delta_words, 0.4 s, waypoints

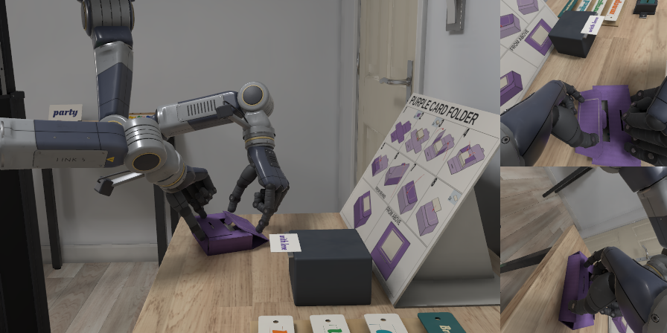R -100 322 943, 43 89 13, -4 -13 99, 49, tips 16 3 124, 15 90 125, 7 44 74, -10 40 66, -21 38 59. L -12 319 965, -42 91 -5, -65 -26 71, 46, tips 15 -3 124, 16 -85 126, 6 -44 74, -10 -40 66, -21 -39 60. Base. Camera 363, 0 22 98, 100 2 0

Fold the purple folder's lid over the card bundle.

R right 1 tipaway 0 close 1t496500500i501499500m500500500r500500499l500500500 L right 9 down 3 away 5 tipnear 2 ccw 9 tipleft 1 open 1t501501500i501497500m500500500r500500500l500500500 B500500500
